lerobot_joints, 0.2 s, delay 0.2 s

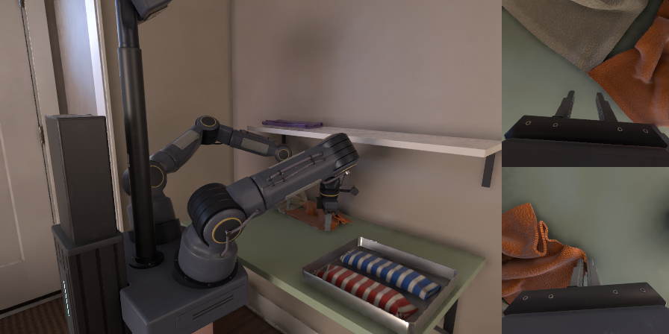R joints 11 65 37 67 -58 67 -99, 608 -117 15, 4 4 -100, -69 -72 -5, 6. L joints 8 63 39 70 -57 73 -103, 582 89 45, 0 0 -100, 58 -82 0, 40. Torso joints 459. Base. Camera -319 -764 489, 64 74 -22, 76 -65 -1
{"right_j1.pos": 10.8, "right_j2.pos": 65.4, "right_j3.pos": 37.1, "right_j4.pos": 67.1, "right_j5.pos": -57.8, "right_j6.pos": 67.5, "right_j7.pos": -98.8, "right_grip.pos": 5, "left_j1.pos": 7.6, "left_j2.pos": 63.2, "left_j3.pos": 39.3, "left_j4.pos": 69.9, "left_j5.pos": -57.3, "left_j6.pos": 72.9, "left_j7.pos": -102.5, "left_grip.pos": 37, "t1.pos": 459.2, "forward.pos": 0.0, "left.pos": 0.0, "turn_left.pos": 0.0}

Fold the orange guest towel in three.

{"right_j1.pos": 11.5, "right_j2.pos": 64.6, "right_j3.pos": 37.1, "right_j4.pos": 68.5, "right_j5.pos": -57.7, "right_j6.pos": 67.3, "right_j7.pos": -98.7, "right_grip.pos": 7, "left_j1.pos": 7.5, "left_j2.pos": 63.1, "left_j3.pos": 39.3, "left_j4.pos": 69.9, "left_j5.pos": -57.3, "left_j6.pos": 73.0, "left_j7.pos": -102.5, "left_grip.pos": 37, "t1.pos": 459.0, "forward.pos": -0.1, "left.pos": -0.2, "turn_left.pos": 0.0}
